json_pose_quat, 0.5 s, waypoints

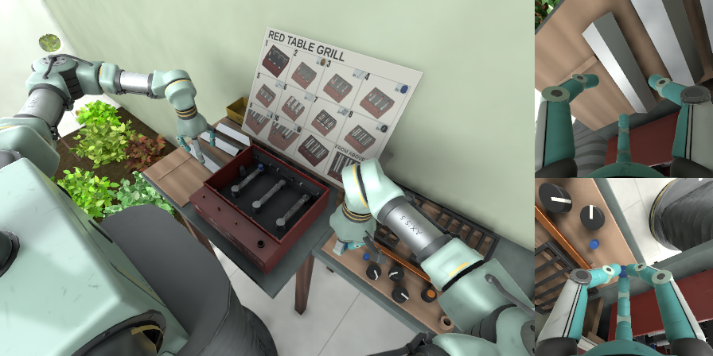R 464 -200 64, 1 0 -100, -52 85 0, 10, tips 0 -14 146, 10 6 147, -11 6 146. L 452 350 60, 0 0 -100, 100 -7 0, 80, tips 0 48 147, 42 -24 147, -42 -24 146. Base. Camera 147 -286 676, 44 47 -77, 67 -74 -7
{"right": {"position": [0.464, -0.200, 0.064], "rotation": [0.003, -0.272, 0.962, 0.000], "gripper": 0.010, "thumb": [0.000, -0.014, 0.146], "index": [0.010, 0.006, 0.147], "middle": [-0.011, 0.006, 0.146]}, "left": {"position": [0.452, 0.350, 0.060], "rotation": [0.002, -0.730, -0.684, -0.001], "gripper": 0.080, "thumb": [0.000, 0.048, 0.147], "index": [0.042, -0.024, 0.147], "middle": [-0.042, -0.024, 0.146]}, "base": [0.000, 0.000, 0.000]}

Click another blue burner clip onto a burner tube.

{"right": {"position": [0.489, -0.099, 0.128], "rotation": [0.045, -0.267, 0.962, -0.014], "gripper": 0.000, "thumb": [0.000, -0.008, 0.143], "index": [0.002, 0.001, 0.142], "middle": [-0.004, 0.002, 0.142]}, "left": {"position": [0.452, 0.350, 0.059]}}
